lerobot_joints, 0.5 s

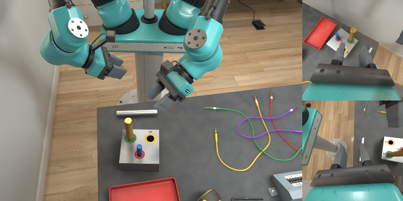R joints -9 34 97 35 64 64, 552 -78 214, -25 74 -63, 95 32 0, 35. L joints -11 37 96 57 27 -102, 665 38 199, 40 -70 -59, -87 -50 0, 40. Camera 1103 34 732, -63 -1 -77, -2 100 0
{"right_j1.pos": -9.2, "right_j2.pos": 34.4, "right_j3.pos": 97.0, "right_j4.pos": 34.7, "right_j5.pos": 64.5, "right_j6.pos": 63.8, "right_grip.pos": 37, "left_j1.pos": -11.0, "left_j2.pos": 37.2, "left_j3.pos": 96.1, "left_j4.pos": 56.8, "left_j5.pos": 26.5, "left_j6.pos": -101.7, "left_grip.pos": 43}

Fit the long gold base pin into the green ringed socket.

{"done": true}
